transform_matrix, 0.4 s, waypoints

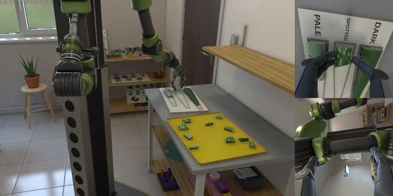R 116 -262 1373, -57 81 14, -12 9 -99, 126, tips 0 -75 146, 12 74 147, -12 74 147. L 100 747 854, 1 0 -100, 78 62 0, 38, tips 0 28 145, 12 -25 146, -12 -29 147. Base. Camera 784 -940 1530, -45 80 -39, 87 49 0
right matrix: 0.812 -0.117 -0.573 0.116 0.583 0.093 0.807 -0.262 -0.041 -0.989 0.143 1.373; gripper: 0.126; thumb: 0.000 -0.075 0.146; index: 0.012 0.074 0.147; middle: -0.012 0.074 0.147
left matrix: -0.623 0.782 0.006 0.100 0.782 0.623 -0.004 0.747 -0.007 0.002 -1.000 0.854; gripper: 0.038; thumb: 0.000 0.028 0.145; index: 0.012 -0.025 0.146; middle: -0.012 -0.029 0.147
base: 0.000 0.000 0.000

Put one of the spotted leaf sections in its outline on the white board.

right matrix: 0.811 -0.117 -0.573 0.116 0.583 0.094 0.807 -0.262 -0.041 -0.989 0.144 1.373
left matrix: -0.643 0.766 0.006 0.101 0.766 0.643 -0.005 0.745 -0.008 0.001 -1.000 0.849; gripper: 0.023; thumb: 0.000 0.024 0.144; index: 0.012 -0.023 0.146; middle: -0.012 -0.022 0.146
